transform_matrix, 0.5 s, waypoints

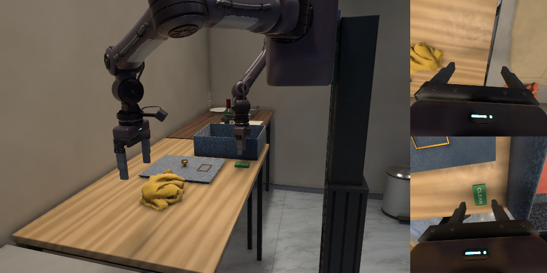R 299 -363 865, 1 0 -100, -4 -100 0, 60. L 452 317 1030, 0 0 -100, 0 100 0, 110. Base. Camera 17 1010 1333, 31 -91 -27, -95 -31 -4
right matrix: 0.999 -0.037 0.005 0.299 -0.037 -0.999 0.000 -0.363 0.005 0.000 -1.000 0.865; gripper: 0.060
left matrix: -1.000 -0.001 -0.002 0.452 -0.001 1.000 -0.001 0.317 0.002 -0.001 -1.000 1.030; gripper: 0.110
base: 0.000 0.000 0.000

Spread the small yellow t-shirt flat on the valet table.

right matrix: 0.879 -0.476 0.001 0.348 -0.476 -0.879 -0.003 -0.314 0.002 0.002 -1.000 0.931
left matrix: -1.000 -0.001 -0.001 0.452 -0.001 1.000 -0.001 0.317 0.001 -0.001 -1.000 1.030
